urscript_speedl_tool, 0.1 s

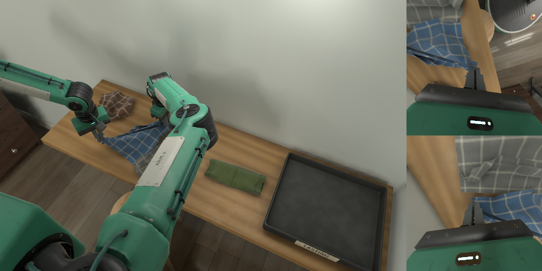R -146 880 721, 1 100 -1, -51 0 -86, 3. L -373 820 598, 2 100 -1, -83 1 -56, 2. Base. Camera 927, 0 80 60, 100 0 0

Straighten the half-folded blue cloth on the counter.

speedl(in_tool([-0.014, 0.001, 0.003, 0.04, -0.03, -0.10]), a=5) # right
rq_move(243) # right
speedl(in_tool([-0.015, 0.017, 0.031, 0.00, 0.00, 0.00]), a=5) # left
rq_move(255) # left
set_base([0.000, 0.000, 0.00])
